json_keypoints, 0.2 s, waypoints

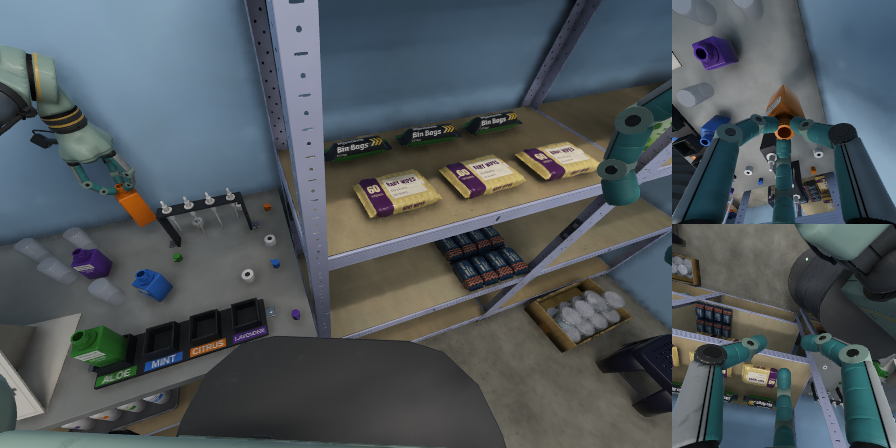R 229 -218 1315, 0 0 -100, -8 100 0, 45, tips 0 -31 147, 26 15 146, -26 15 146. L 558 530 1028, 0 0 -100, 87 49 0, 16, tips 0 16 146, 14 -7 145, -14 -8 145. Base. Camera 103 4 1443, 65 2 -76, 4 -100 0
{"right": {"points": [228.3, -217.6, 1434.8, 231.4, -250.5, 1315.0, 226.1, -185.8, 1314.7], "thumb": [0.0, -30.5, 146.7], "index": [26.4, 15.2, 146.3], "middle": [-26.3, 15.2, 146.3]}, "left": {"points": [558.8, 530.4, 1148.2, 574.1, 539.1, 1028.2, 542.5, 521.3, 1028.3], "thumb": [0.0, 16.4, 145.6], "index": [13.8, -7.4, 145.4], "middle": [-14.1, -8.3, 145.2]}, "base": [0.0, 0.0, 0.000]}

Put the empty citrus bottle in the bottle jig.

{"right": {"points": [228.2, -218.0, 1434.8, 231.2, -250.8, 1314.9, 225.9, -185.9, 1314.7], "index": [26.0, 15.6, 146.8], "middle": [-25.9, 15.6, 146.8]}, "left": {"points": [544.2, 510.9, 1226.5, 552.7, 516.0, 1106.5, 534.2, 505.5, 1106.6], "thumb": [0.0, 6.4, 140.7], "index": [-0.2, -0.4, 138.4], "middle": [-2.1, -0.3, 138.2]}, "base": [-0.1, 0.1, 0.000]}
